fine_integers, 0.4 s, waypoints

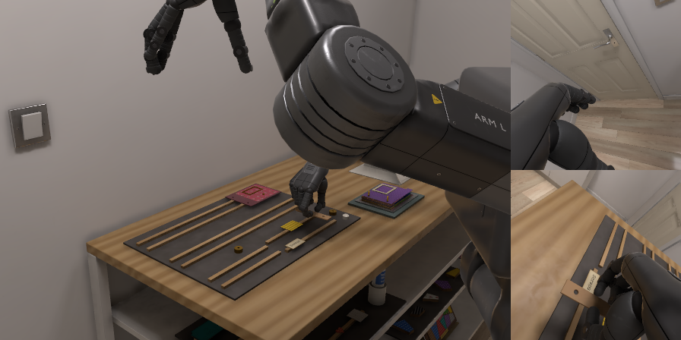R 296 -436 71, -4 4 -100, 57 82 1, 8, tips 18 30 106, 19 60 109, 6 45 65, -10 41 58, -22 41 52. L 467 82 530, 0 0 -100, -100 0 0, 96, tips 15 12 123, 21 -106 124, 4 -106 125, -13 -107 122, -28 -104 102. Base. Camera 332 787 646, 8 -93 -35, -100 -9 0
29641,-43613,7114,-9209,-29543,-415,774,1795,2975,10631,1883,6035,10850,636,4462,6485,-1033,4149,5755,-2165,4113,5198,46688,8161,53022,22193,-22191,-25,9600,1506,1201,12308,2108,-10566,12423,399,-10620,12530,-1253,-10690,12154,-2814,-10437,10222,0,0,0

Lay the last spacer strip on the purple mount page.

19680,-54794,7064,-9007,-29234,-525,0,1744,3128,10520,1917,5573,10656,638,4470,6486,-1052,4167,5742,-2114,4074,5201,46650,8152,53074,22204,-22198,-9,9600,1506,1201,12308,2108,-10566,12423,399,-10620,12530,-1253,-10690,12154,-2814,-10437,10222,6,-6,0
